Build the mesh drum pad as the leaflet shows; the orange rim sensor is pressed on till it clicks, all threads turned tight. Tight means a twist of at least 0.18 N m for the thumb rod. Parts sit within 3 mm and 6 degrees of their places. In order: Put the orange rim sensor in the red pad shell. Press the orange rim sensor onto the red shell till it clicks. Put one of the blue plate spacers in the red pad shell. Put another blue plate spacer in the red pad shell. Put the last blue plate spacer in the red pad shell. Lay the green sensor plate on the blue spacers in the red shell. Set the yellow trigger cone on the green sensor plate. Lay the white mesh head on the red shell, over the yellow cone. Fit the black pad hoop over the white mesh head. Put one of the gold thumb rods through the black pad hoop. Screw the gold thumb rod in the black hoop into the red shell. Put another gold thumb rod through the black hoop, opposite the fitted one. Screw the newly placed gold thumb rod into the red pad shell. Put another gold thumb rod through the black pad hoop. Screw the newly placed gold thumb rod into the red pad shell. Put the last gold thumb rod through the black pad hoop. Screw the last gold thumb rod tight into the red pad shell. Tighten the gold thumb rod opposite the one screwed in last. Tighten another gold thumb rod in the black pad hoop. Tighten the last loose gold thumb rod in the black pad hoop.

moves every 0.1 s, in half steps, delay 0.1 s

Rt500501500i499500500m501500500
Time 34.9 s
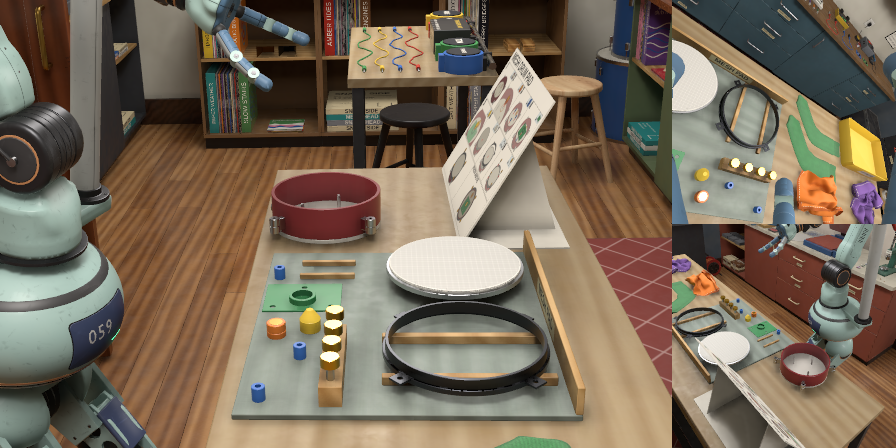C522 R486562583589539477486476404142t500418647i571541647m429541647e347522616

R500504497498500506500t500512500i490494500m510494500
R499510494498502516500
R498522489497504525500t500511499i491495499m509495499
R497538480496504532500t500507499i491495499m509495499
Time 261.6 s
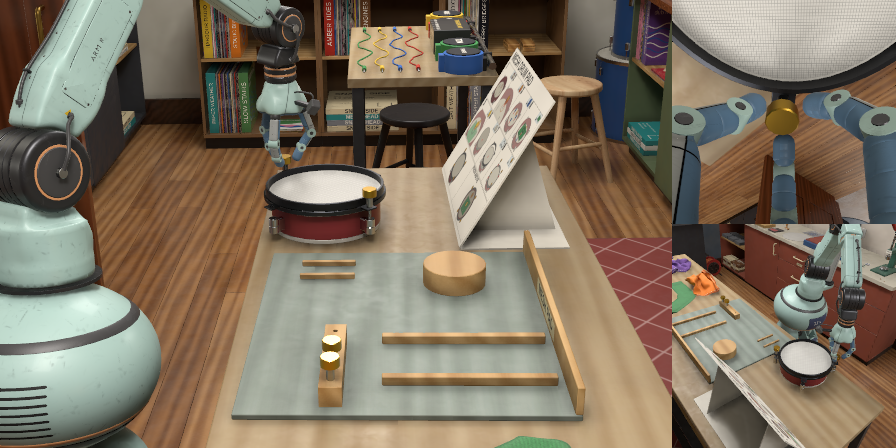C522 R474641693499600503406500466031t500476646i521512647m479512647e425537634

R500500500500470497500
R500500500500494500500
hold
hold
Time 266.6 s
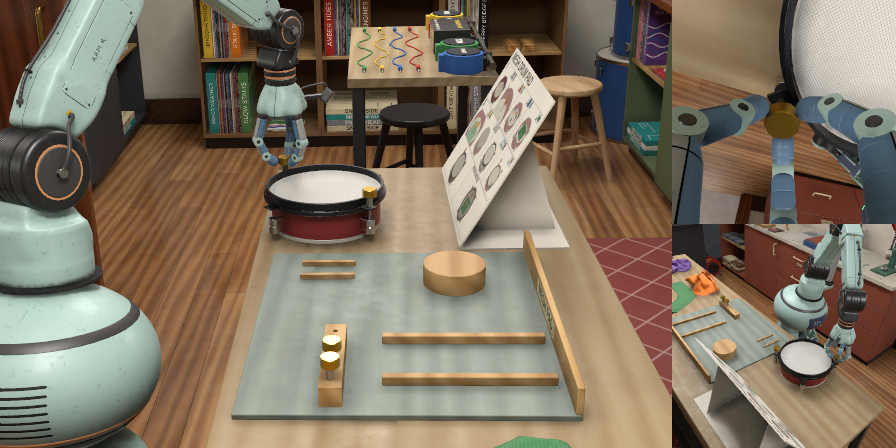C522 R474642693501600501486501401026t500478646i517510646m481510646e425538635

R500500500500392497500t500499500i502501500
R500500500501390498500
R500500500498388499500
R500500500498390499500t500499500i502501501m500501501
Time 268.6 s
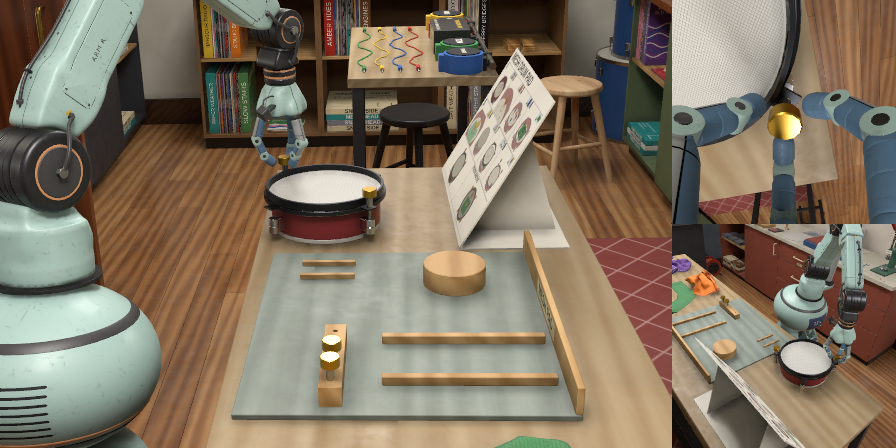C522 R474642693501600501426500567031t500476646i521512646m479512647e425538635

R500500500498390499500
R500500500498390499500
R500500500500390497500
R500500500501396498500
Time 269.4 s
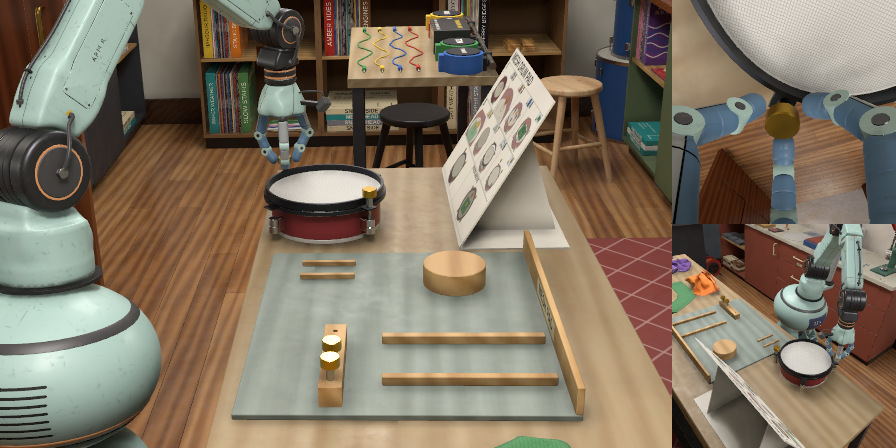C522 R474642693500600501417501444031t500476646i521512646m479512647e425538635

hold
Rt500504500i496498500m505498500
R500502500500504500500
R500502500500514500500t500504500i496498500m505497500
R500502500500550500500t500501500i499500500m502499499
R500500500502588501500t500503499i496497498m506496497
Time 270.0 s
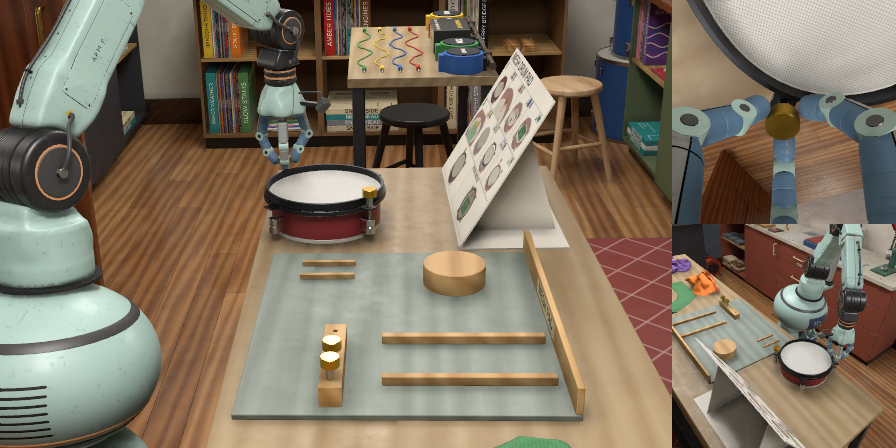C522 R474642693500600501415501448024t500480646i517510646m483510647e425538635

R500500500502606501500t500506497i492495496m509494495
R501500498500610503500t500508496i491495495m509492494
R501500498500610503500t500508496i491495495m510491494
R501498498500610503500t500509496i490495495m511490493
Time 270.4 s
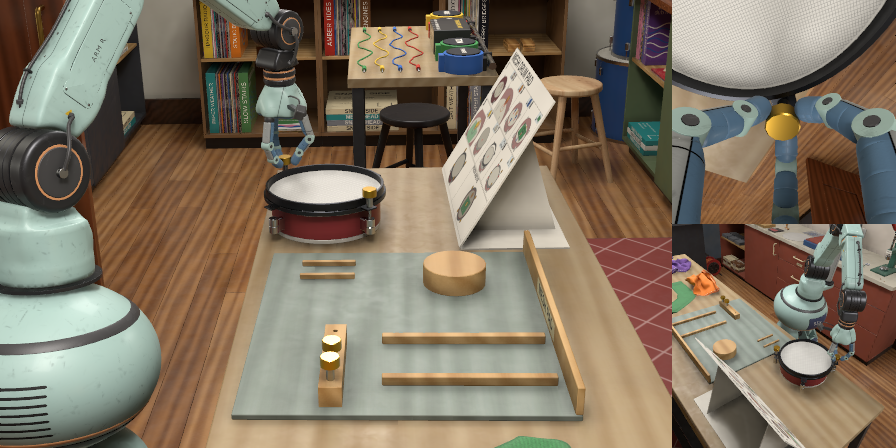C522 R474643693500600501402500517021t500481646i515509645m484511646e425538635

R501498498500610500500t500509496i489494494m513488492
R503498500500610500500
R501498498502612501500i489493494
R501498498500612503500m512488492
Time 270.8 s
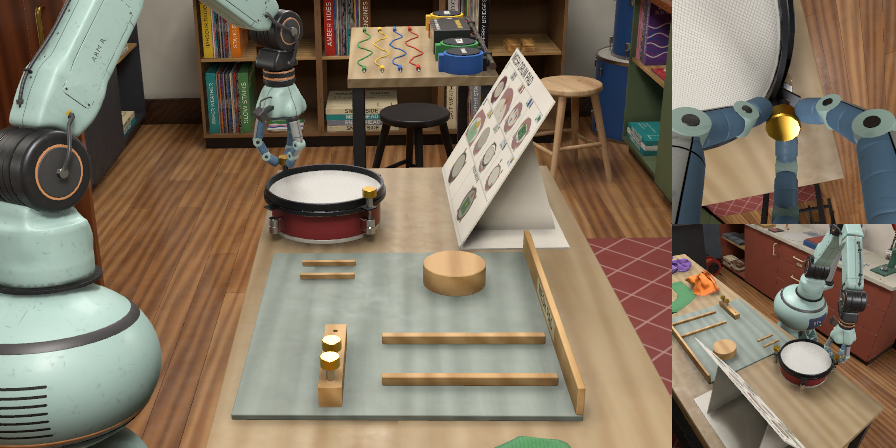C522 R474643693501600501445500584020t500482645i515509645m485511646e425538635

R501498498500608503500
R502498497502612501500
R502498497502610501500
R502498497500610503500i488494494m511487493
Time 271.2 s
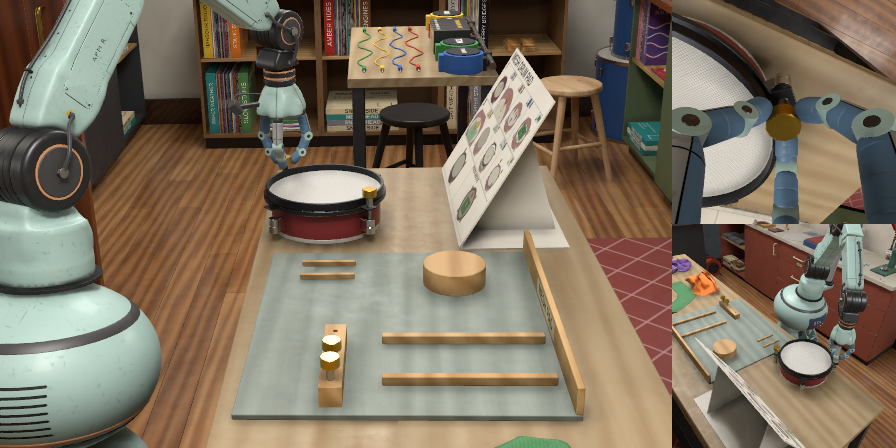C522 R474643694501600501525499597020t500482645i515509645m485511646e425538635

R502498497500610503500
R501498496502610501500
R500498497502612501500
R500498497500610503500i487495494m509486493
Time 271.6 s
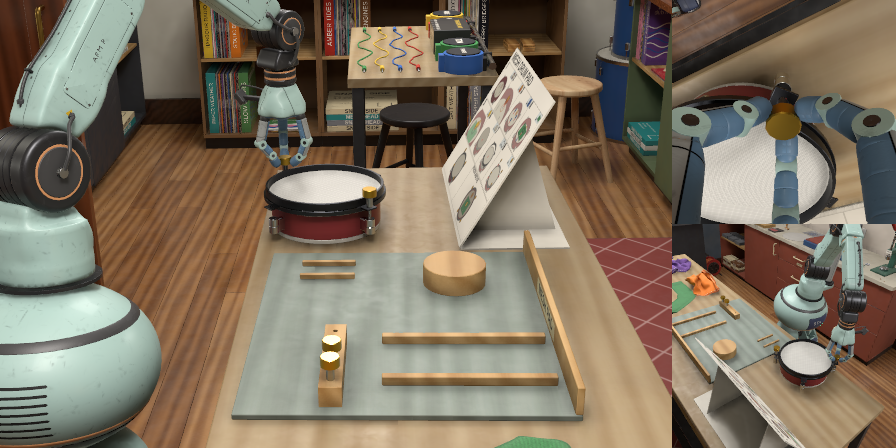C522 R474643694501600501588499547020t500481645i516509645m486511646e425538635

R500498497500610503500
R500498497502610501500
R498498496502610501500
R498498496500612503500
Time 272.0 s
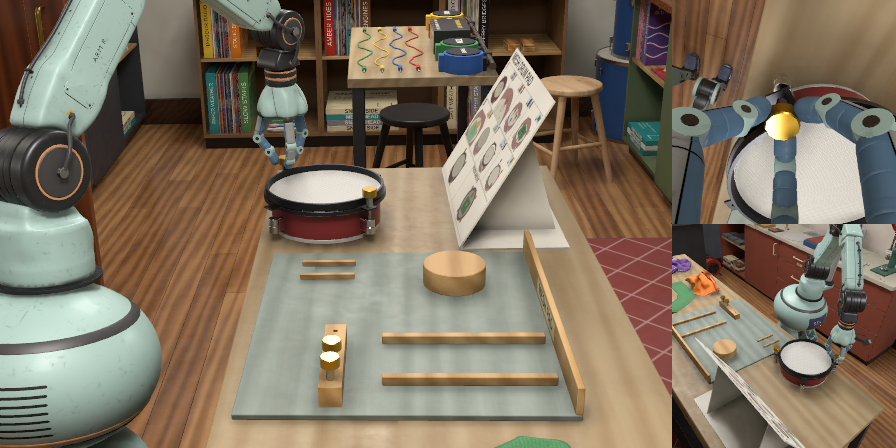C522 R474643694500600501595500468020t500481646i515508645m485510646e425538635

R498498499500610503500
R498498499500610503500
R497498498502612501500
R498498499500610500500
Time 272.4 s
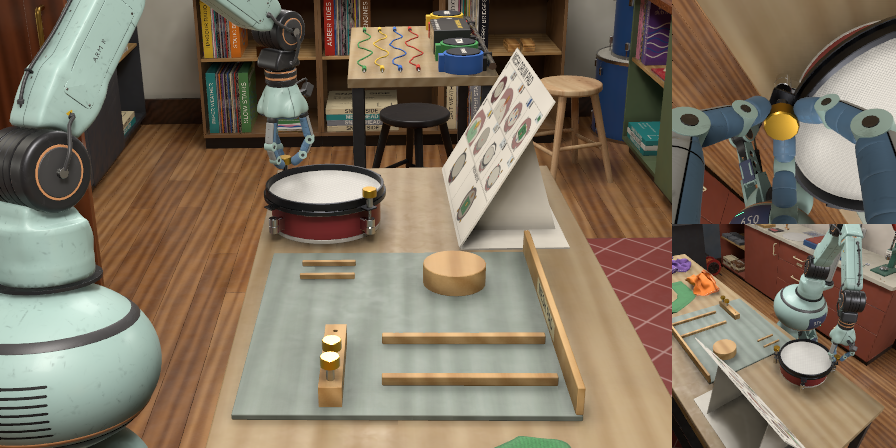C522 R474643693500600501541501409020t500480646i515508645m484509646e425538635

R497498500499610502500
R497498500500604503500t500511495i490496495
R499498502502566501500
hold
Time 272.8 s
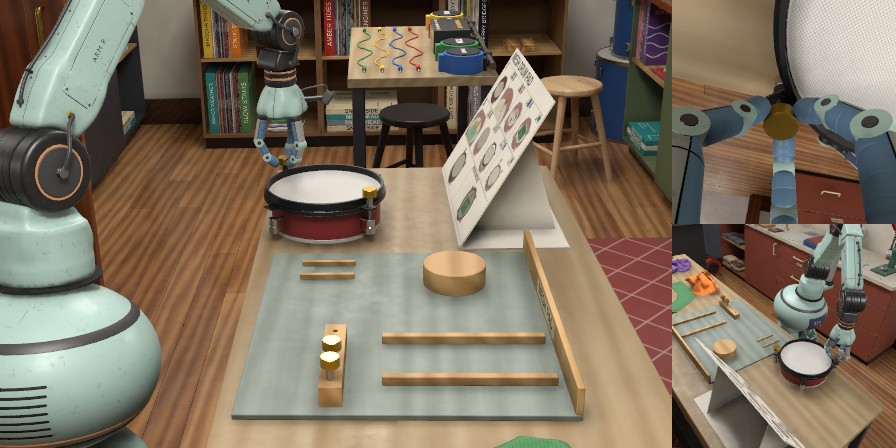C522 R474643693500600501462501408020t500480646i514508645m484509646e425538635

R499498502500504500500t500509496i492497496m508488494
Rt500511495i491496495m509488493
Ri490495495m510487493
Rt500509496i492496496m508492495
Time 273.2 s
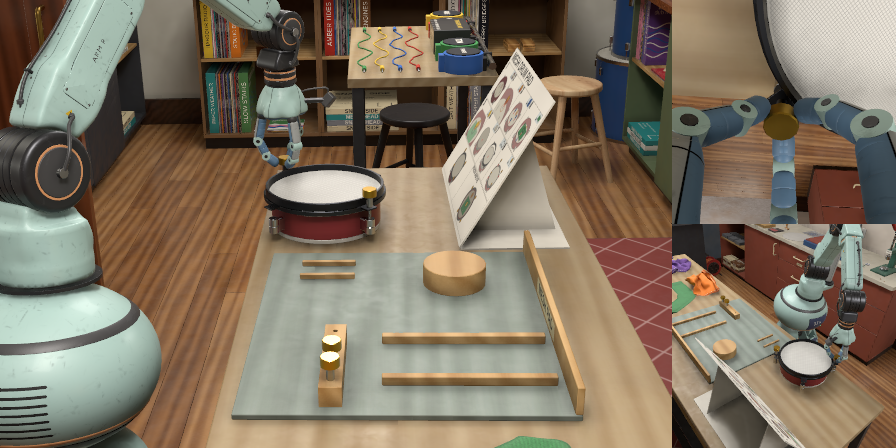C522 R474643693500600501452501412020t500480646i514508645m484509646e425538635

R499498502500496500500t500503499i497499499m503497499
R499498502500486500500t500499500i501501500m499500500
R499498502501450498500t500497500i503501500m497501500
R500498500500410497500i502501500
R500498500498394499500
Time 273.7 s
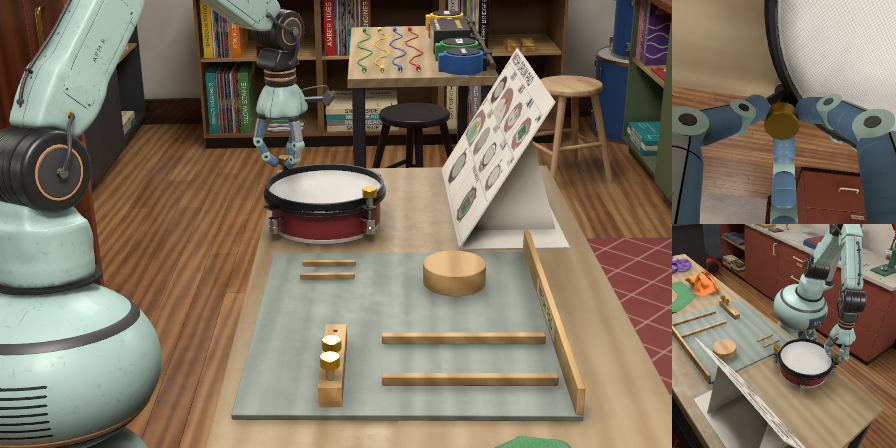C522 R474643693500600501468501405024t500479646i516510646m482510646e425538635

R500500500498390499500i502501500m498501500
R500502500500390497500
R500500500500390497500i502501500m499501500
R500500500498388499500t500499500
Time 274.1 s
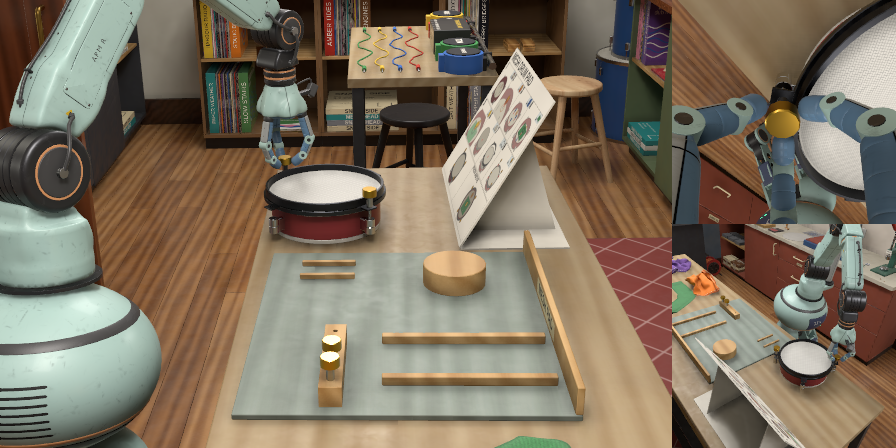C522 R474642693501600501546501411028t500477646i518511646m480511646e425538635

R500500500498388499500i502501501
R500500500498390499500t500499501
R500500500498390499500
R500500500500390500500m499501500
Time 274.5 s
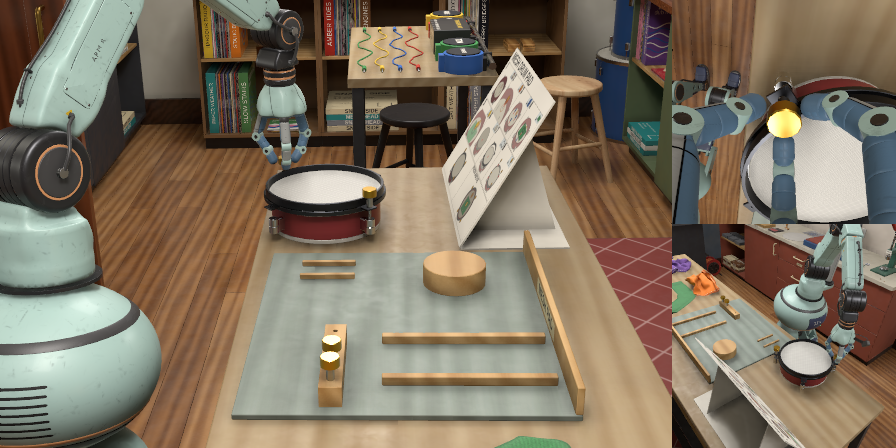C522 R474642693501600501596500474030t500476646i520512646m480511646e425538635

R500500500500390500500
R500500500500388497500
R500500500500390497500
R500500500498390499500
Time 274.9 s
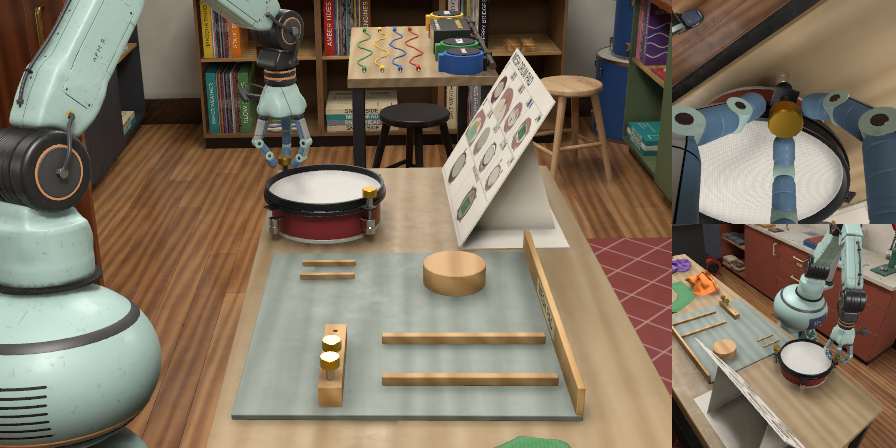C522 R474642693501600501585499553031t500476647i520512646m479512646e425538635

R500500500498390499500
R500500500500388497500
R500500500500390497500
R500500500498390499500
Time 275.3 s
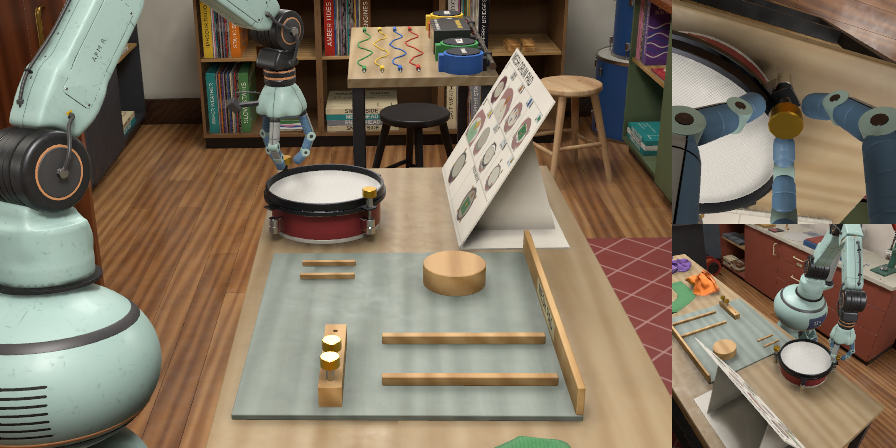C522 R474642693501600501518499598032t500476647i520512646m479512646e425538635

R500500500498388499500
R500500500498390499500
R500500500500392497500
R500500500500392497500
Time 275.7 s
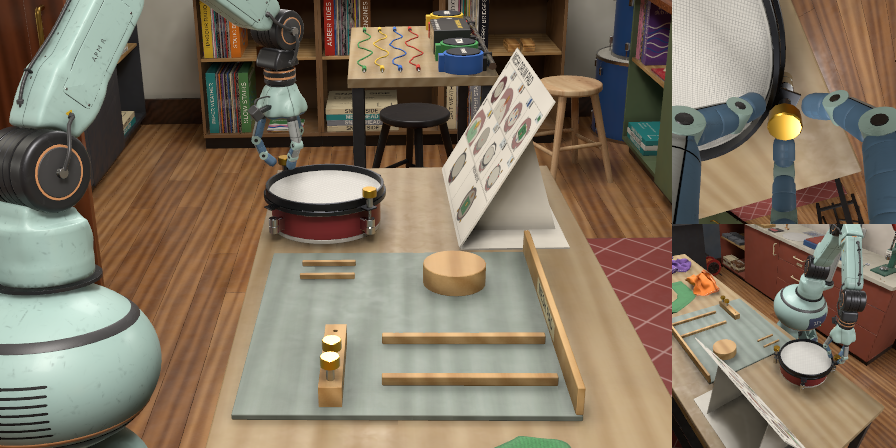C522 R474642693500600501440499580032t500476647i520512646m479512646e425538635

R500500500498390499500
R500500500498388499500
R500500500500388497500
R500500500500388497500
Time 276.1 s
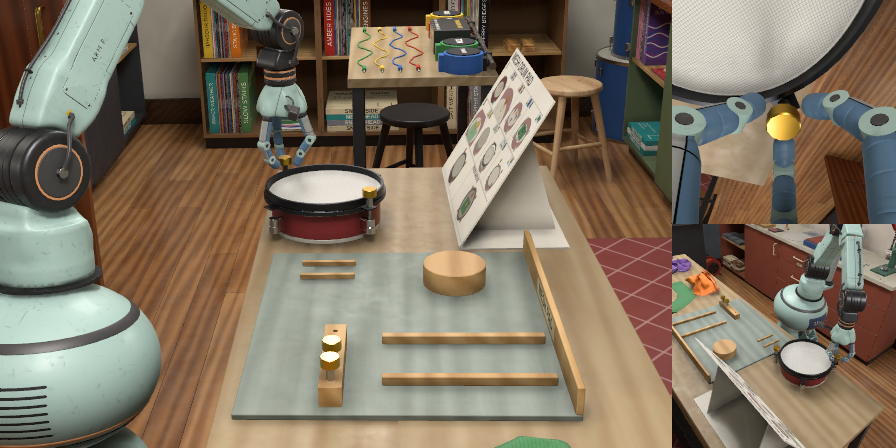C522 R474642693500600501401500511032t500476647i520512646m479512646e425538635

R500500500498396499500
R500500500500438500500
R500500500500478500500
hold
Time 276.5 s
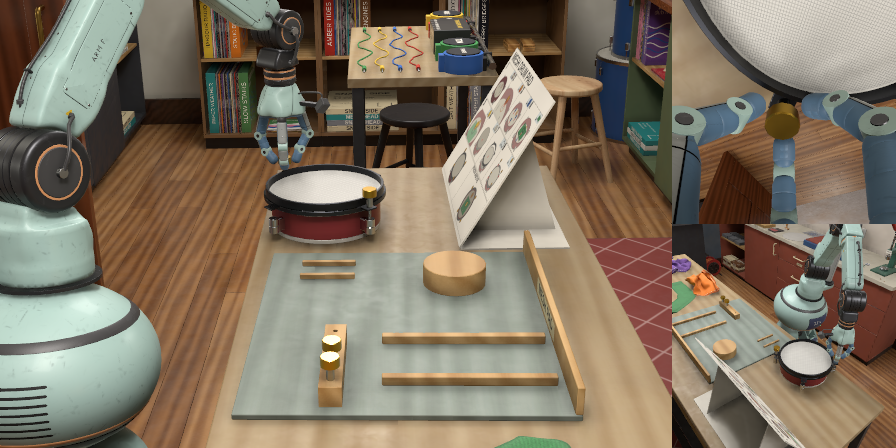C522 R474642693500600501416501446032t500476647i520512646m479512646e425538635

hold
R500500500500504500500t500506500i496497500m504498500
R500502500500512500500
R500502500502550501500
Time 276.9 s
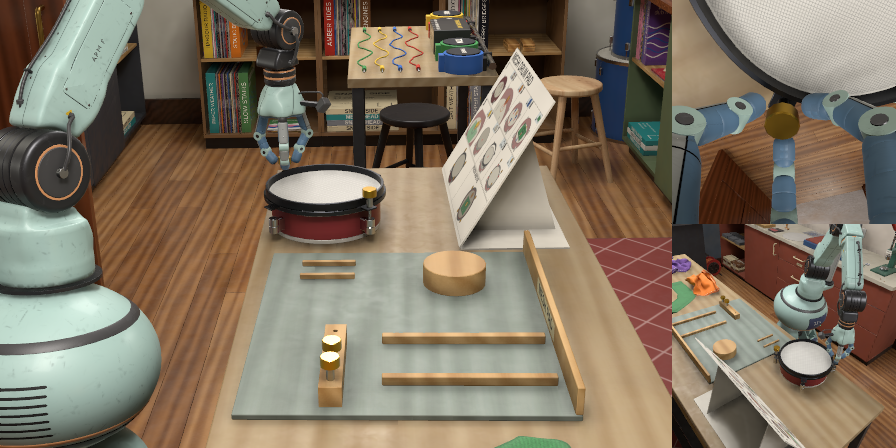C522 R474642693500600501417501445030t500477647i520512647m479512646e425538635

R500500500502588501500t500501499i497499500m504498500
R500500500502606501500t500505498i495497498m504497498
R500500500500612503500t500510496i490494495m510494495
R500500500500612503500t500513494i486492492m513490492
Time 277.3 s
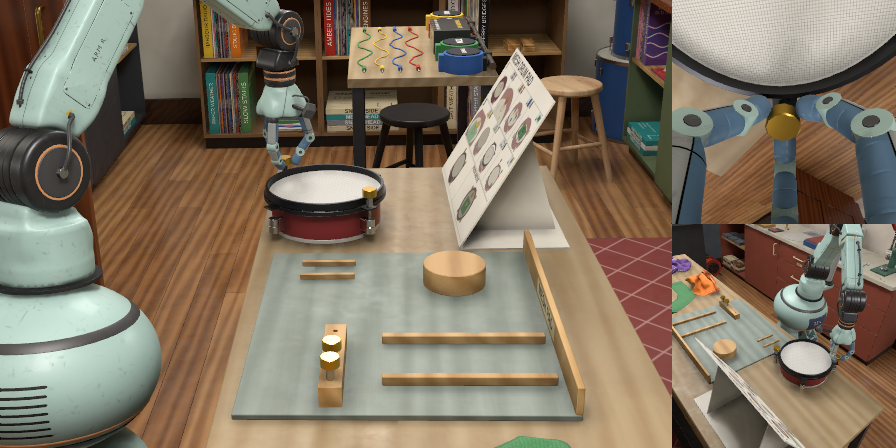C522 R474643693501600501400501496023t500480647i516509647m483511647e425538635

R500500500500612503500
R500498500502610501500
R500498500502612501500i487494493
R500498500500610503500
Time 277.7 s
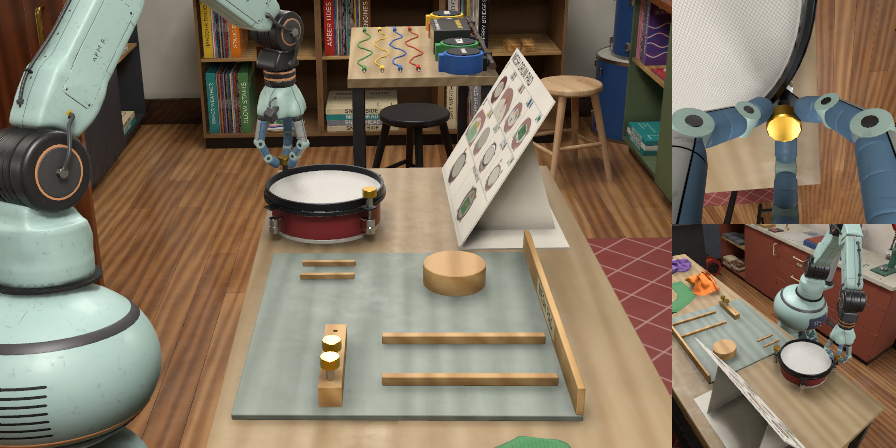C522 R474643693501600501430499572020t500483646i515508646m484511646e425538635

R502498501500608503500
R503498500500608503500
R501498498502610501500
R501498498502610501500
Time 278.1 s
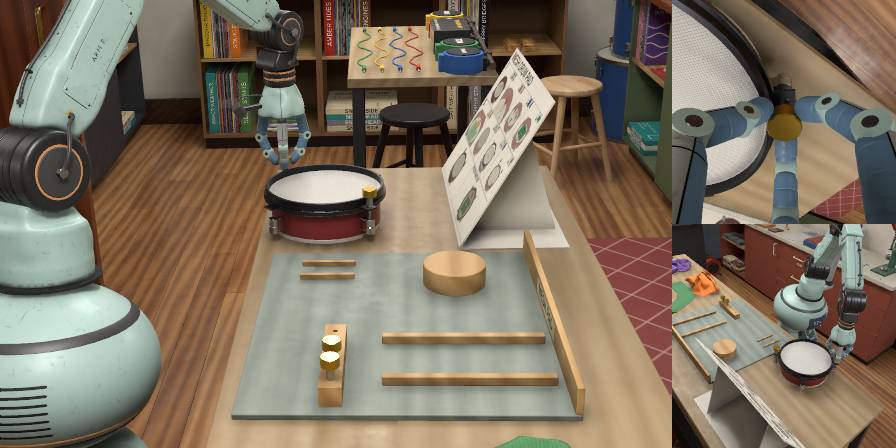C522 R474643693500600501505499600020t500483646i516509646m484511646e425538635

R503498500500612503500i486493493m511488493
R503498500500610503500
R501498498502608501500
R502498497502612501500
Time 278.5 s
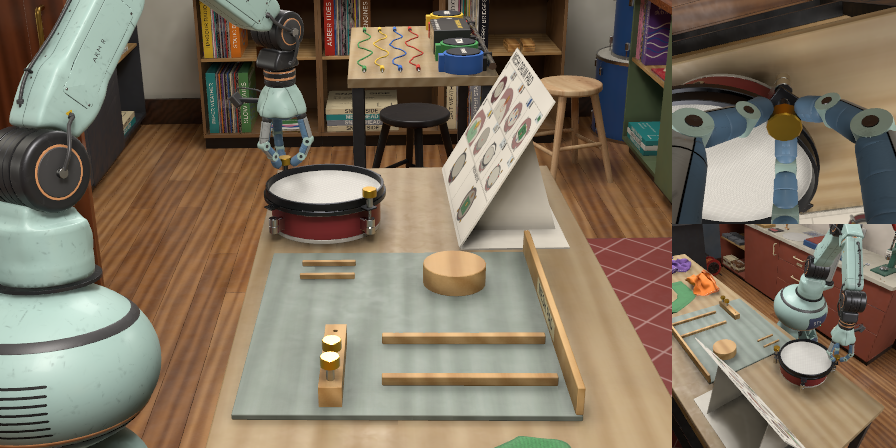C522 R474643694500600501576499565020t500482646i516508646m484511646e425538636

R502498497500610503500
R502498497500610503500
R501498496500610500500
R501498496500612500500
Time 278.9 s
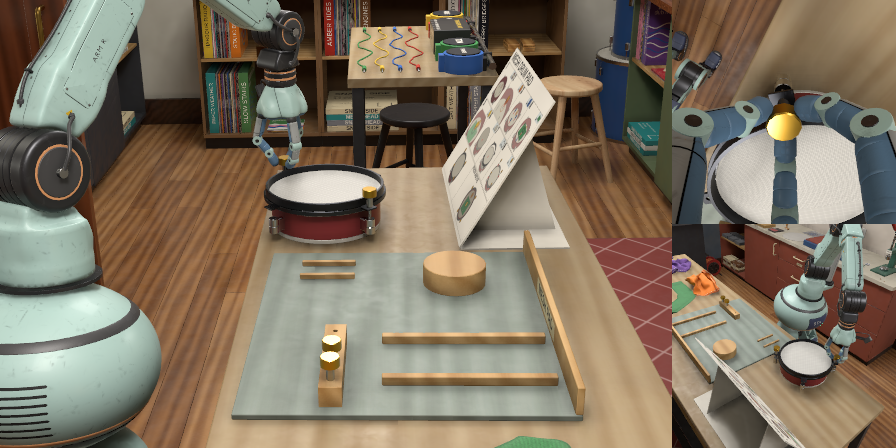C522 R474643694500600501599500489020t500482646i516508646m484510646e425538636

R500498497502610501500i485495492m510490493
R500498497502610501500
R500498497500610503500
R500498497500608503500
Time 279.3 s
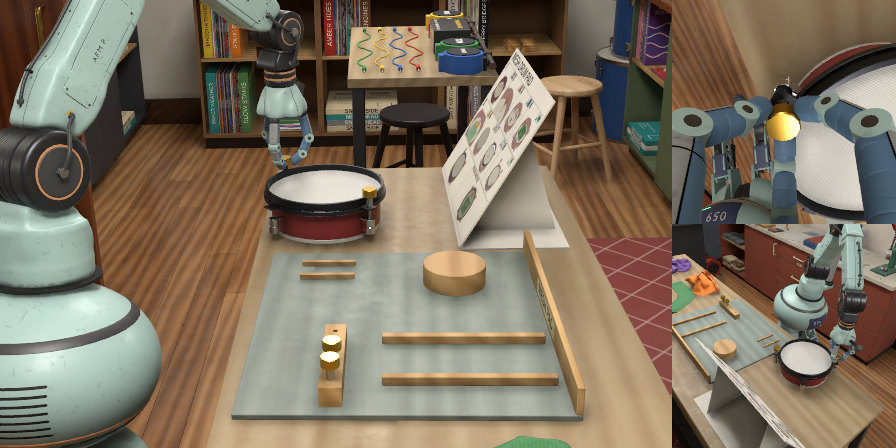C522 R474643694501600501558501418020t500482646i515508646m484510646e425538636

R498496496502610501500
R498496496502612501500
R498496499500604503500i487494493
R498496499499564502500
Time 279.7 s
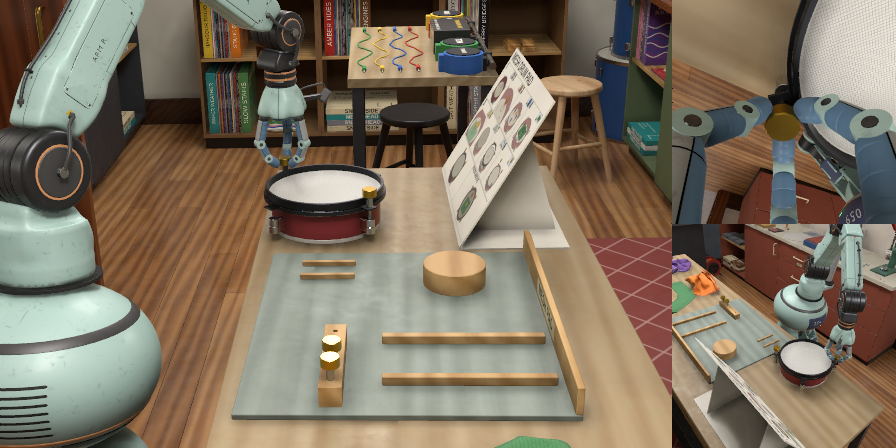C522 R474643693501600502480502402020t500481646i515508646m483509646e425538635

R498496499500524500500
Rt500510496i490495495m510491495
Rt500511496i488494494m511491494
Rt500509496i491495495m509493495
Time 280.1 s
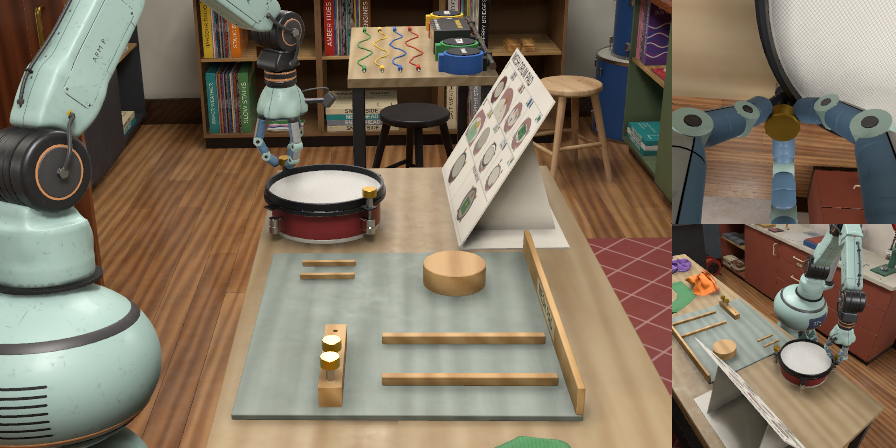C522 R474643693500600501453501412020t500481646i515508646m483509646e425538635

R498498499500496500500t500503498i497498498m503498498
R498498499500488500500t500499500i501501500m499501500
R498498499498452499500t500497500i503502500m497502500
R498498499498414499500t500497500
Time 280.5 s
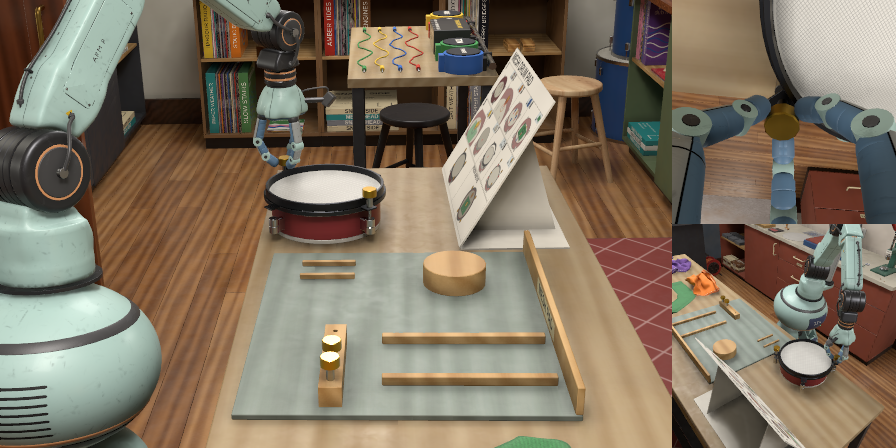C522 R474643693500600501461501408023t500480647i516509646m482510646e425538635

R500500500498398499500
R500500500500394497500m501500500
R500500500500394497500i502501500m501500500
R500500500498392499500t500499500m500500501
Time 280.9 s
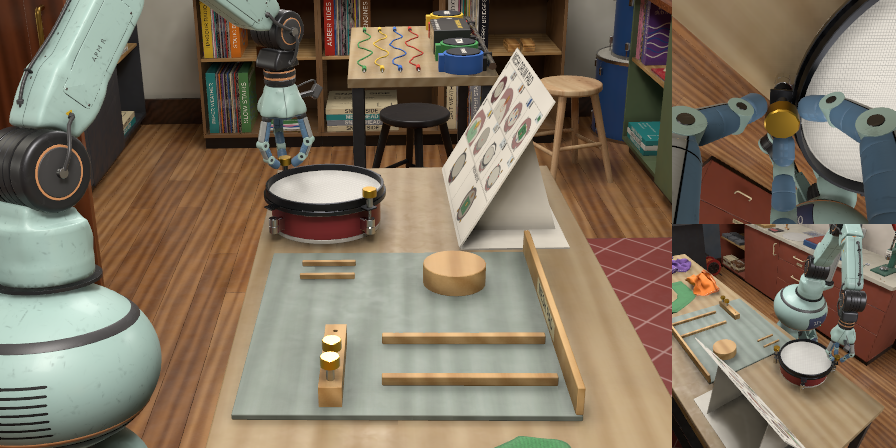C522 R474643693501600501535501406028t500477647i518510646m481511646e425538635

R500500500498396499500i502501501m499501501
R500500500500392500500i502501501
R500500500500392500500m499501500
R500500500500394497500
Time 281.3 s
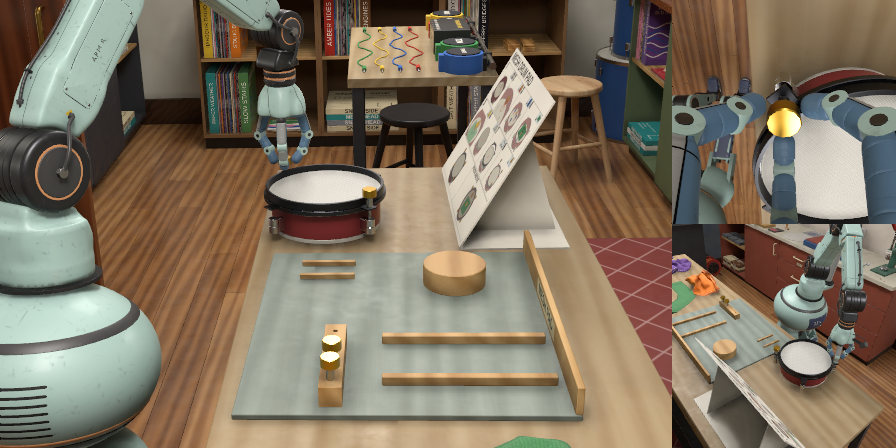C522 R474643693500600501591500459030t500476647i520512646m480512647e425538635

R500500500500394497500
R500500500498394499500
R500500500498394499500
R500500500498394499500
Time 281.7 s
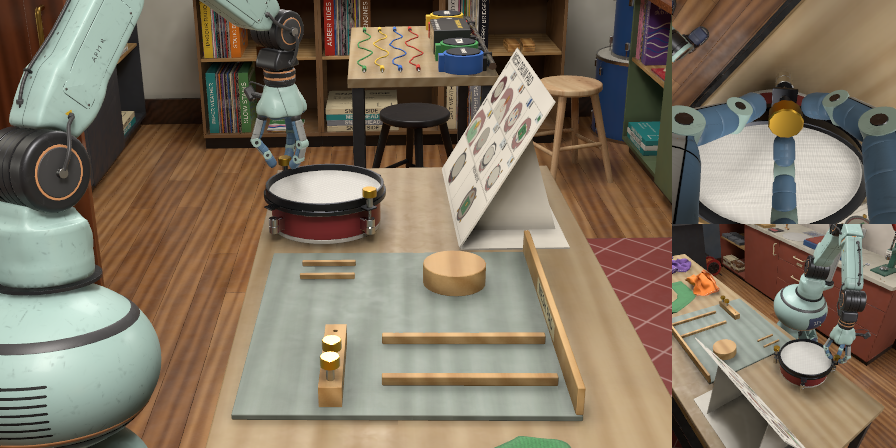C522 R474643693500600501594499535031t500476647i520512647m480512647e425538635

R500500500498392499500
R500500500500394497500
R500500500501396498500
R500500500498392499500
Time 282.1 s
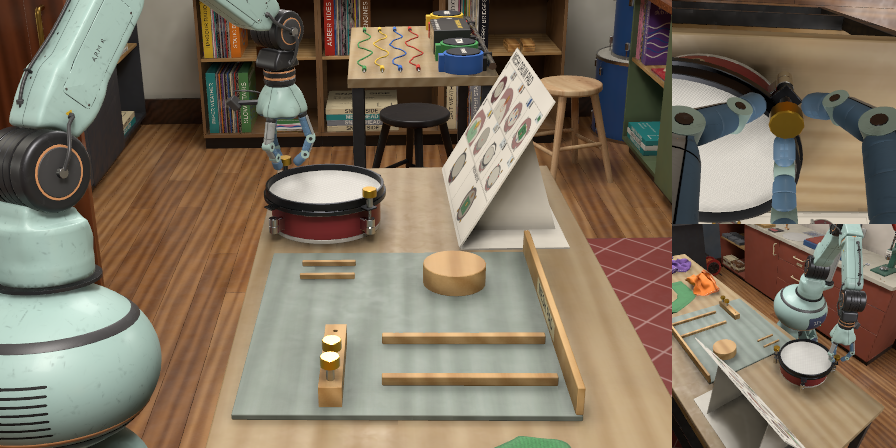C522 R474643693501600501539498592031t500476647i520512647m480512647e425538635

R500500500498394499500
R499500502498394499500
R500500500500394497500
R500500500500392497500
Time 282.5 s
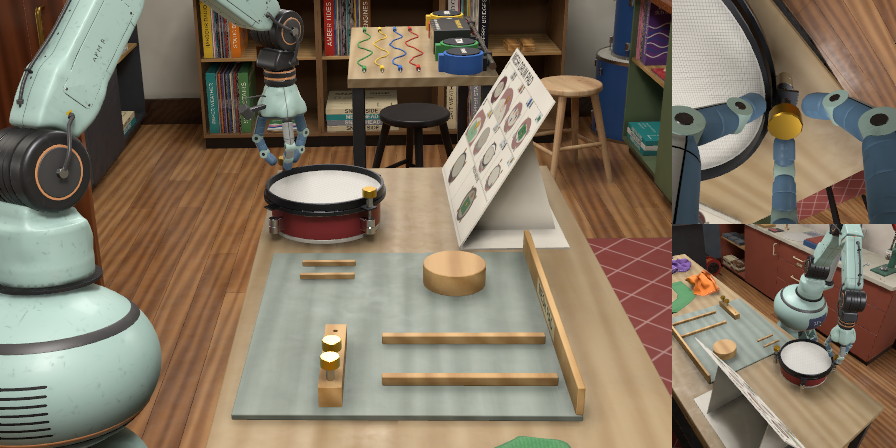C522 R474643693500600501462499593031t500476647i520512647m480512647e425538635

R500500500498394499500
R500500500498392499500
R500500500500394497500
R500500500500400497500
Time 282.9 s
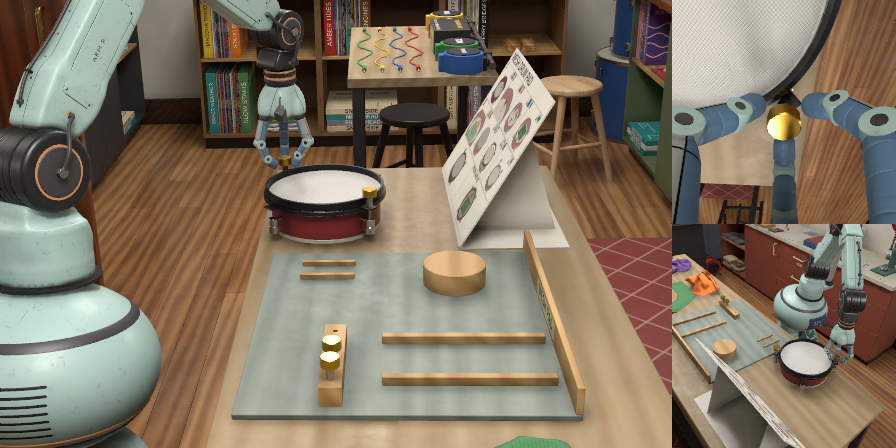C522 R474643693500600501408500538031t500476647i520512647m480512647e425538635

R500500500500438500500
R500500500500480500500
hold
R500500500500500500500
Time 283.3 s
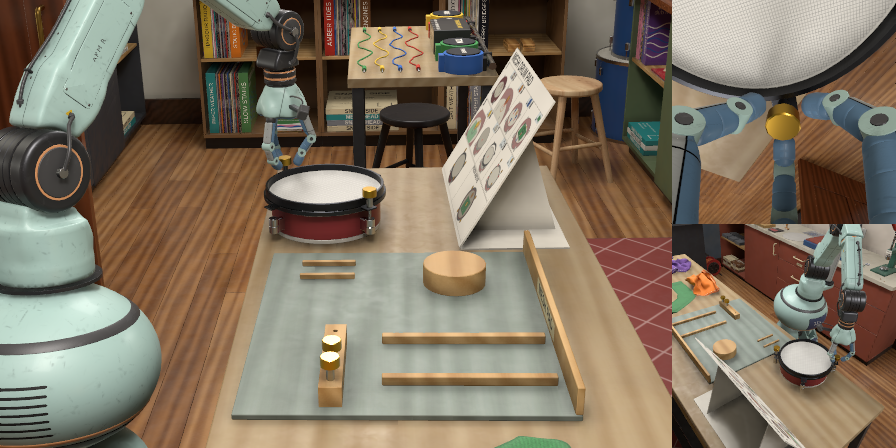C522 R474643693500600501400500501031t500476647i520512647m480512647e425538635

hold
Rt500505500i496497500m504497500
R500500500500504500500
R500500500500512500500t500505500i495497500
R500500500500546500500t500501499i498499499m502499499
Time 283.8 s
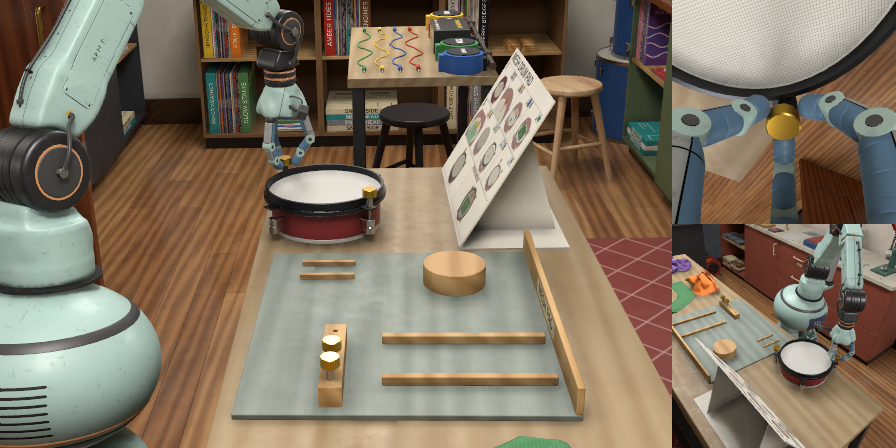C522 R474643693500600501400500503024t500480647i517510647m482511647e425538635

R500500500502584501500t500504498i495497497m506496497
R500500500502600501500t500507496i491496494m510493494
R500500500500604503500t500509496i489494494m512492494
R500500500500606503500t500509496i488494494m512491493
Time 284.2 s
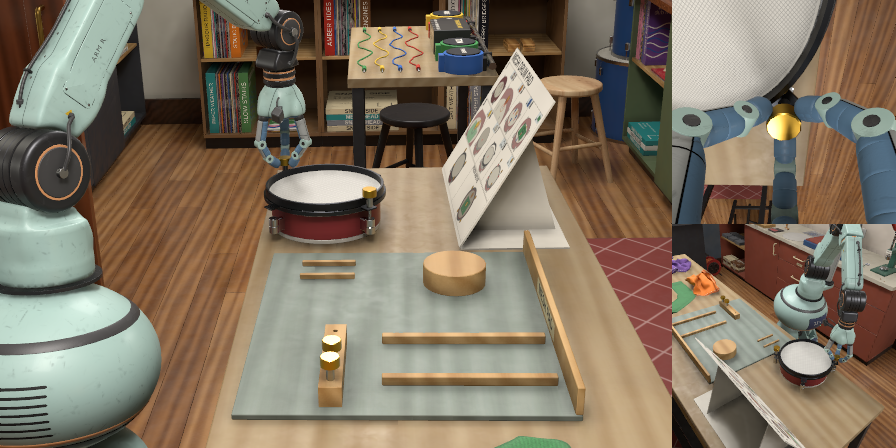C522 R474643693501600501420500559021t500482646i516508645m484511646e425538635

R501498498500606503500t500509496i487494494m513491493
R501498498502606501500
R501500498502604501500m512490493
R500498500500604503500
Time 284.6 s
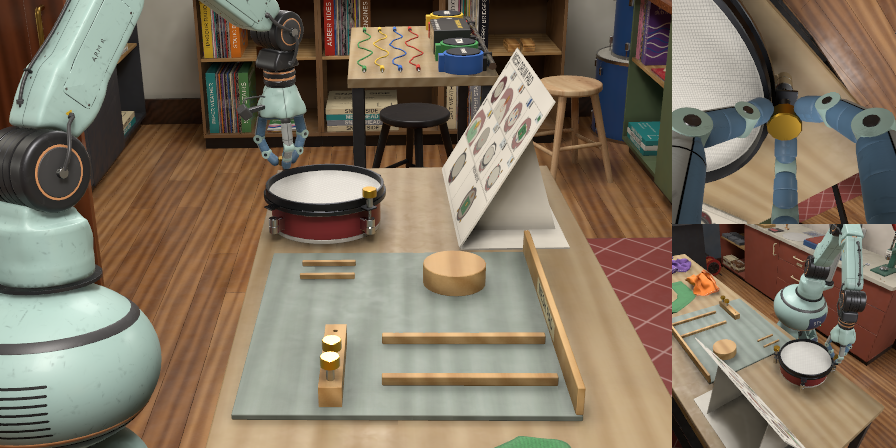C522 R474643693501600501485499599020t500483645i516508645m484511646e425538635

R501498498500606503500
R501498498500604503500
R501498498502604501500
R501498498502604501500
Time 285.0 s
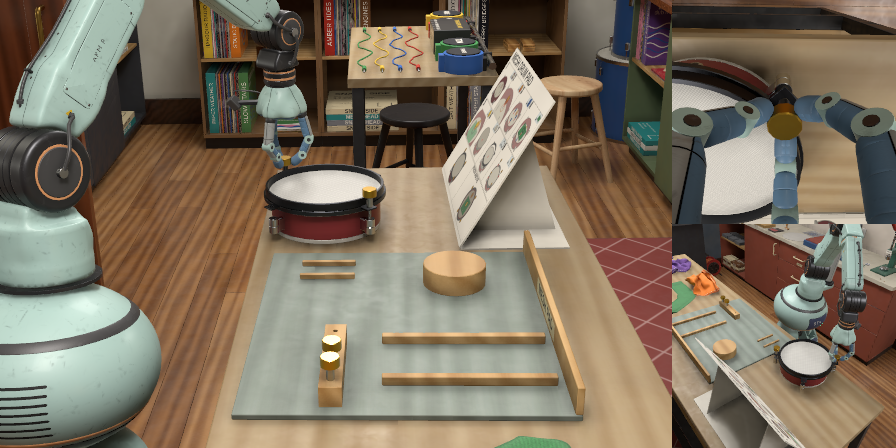C522 R474643693500600501559499581020t500483645i516508646m484511646e425538635

R501498498500606503500i486495493m511490493
R501498498500606503500
R502498497500606500500
R501498496500602500500
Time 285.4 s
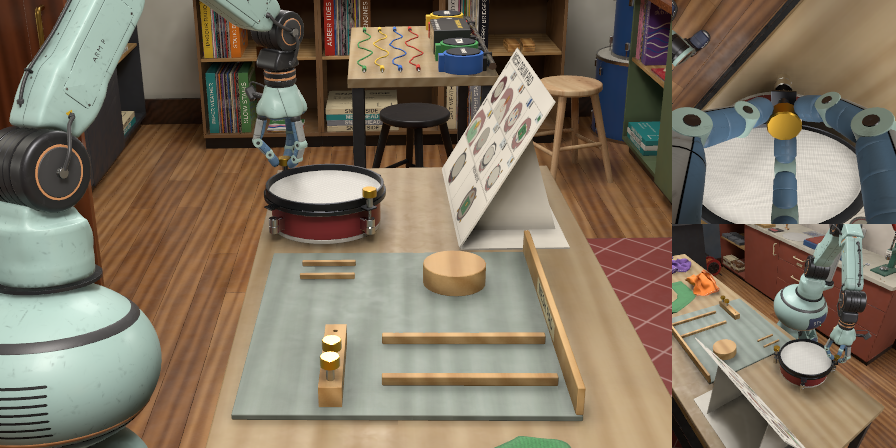C522 R474643694500600501599500515020t500482645i516508646m485510645e425538636

R500498497502604501500
R500498497500604503500i485496493m510490494
R500498497500604503500
R500498497502604501500
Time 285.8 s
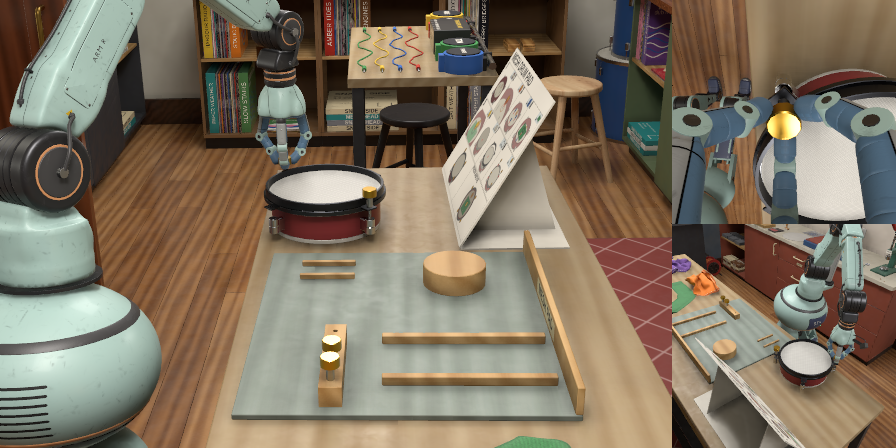C522 R474643694500600501581500441020t500482646i516508646m484510645e425538636

R500498497502604501500
R500498497500606503500
R500498497500604503500
R500498497500604500500
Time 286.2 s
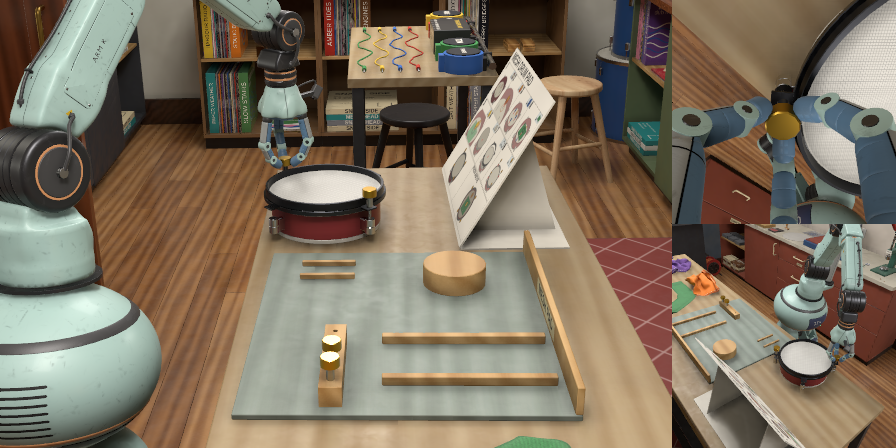C522 R474643693500600501516501401020t500482646i515508645m484509646e425538636

R498498499500596500500
R498498499502562501500i487497494
R498498499502522501500
Rt500508496i490498495m510493494
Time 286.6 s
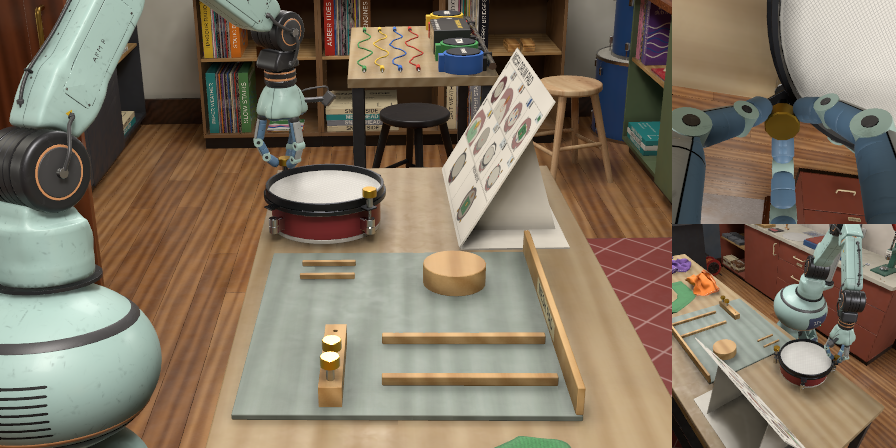C522 R474643693500600502461502408020t500481646i515508645m483508646e425538635

Rt500510496i488497495m511492494
Rt500508497i491497496m509494496
R498498499498496499500t500503499i497499499m503498499
R498498499498494499500t500499500i501501500m499500500
R498498499500488500500t500497500i503502500m497502500
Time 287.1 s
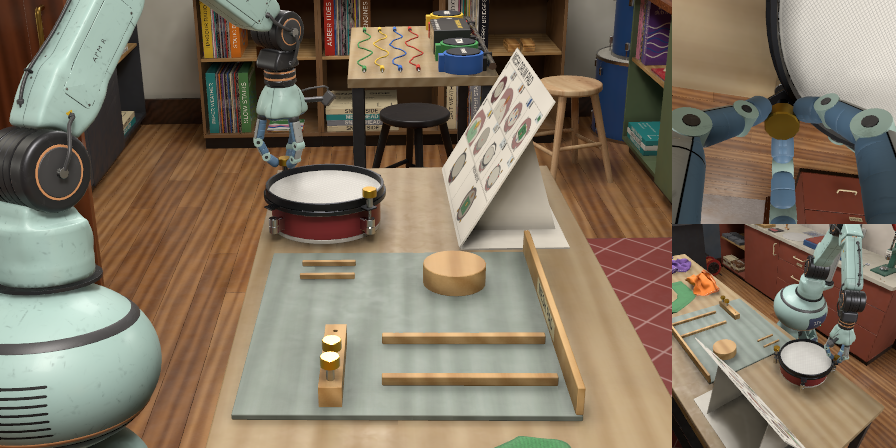C522 R474643693501600501462501407021t500481646i515508646m483509646e425538635

R500500500500482500500
R500500500500488500500
hold
Rt500499500i502501500
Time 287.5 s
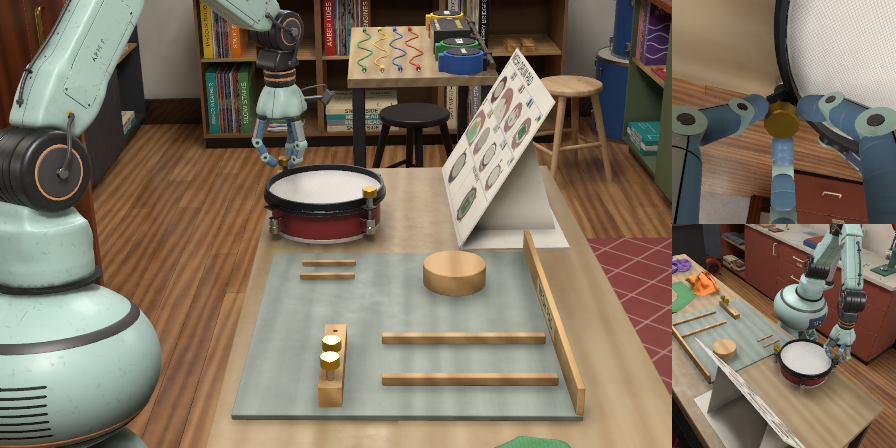C522 R474643693501600501470501405027t500478646i518510646m480510646e425538635

Rm500501500
R500496500t500497500i503502501m499502500
R500480500
R501464498500498500500i502502501
R501458488502488497500
R502462474505476494500
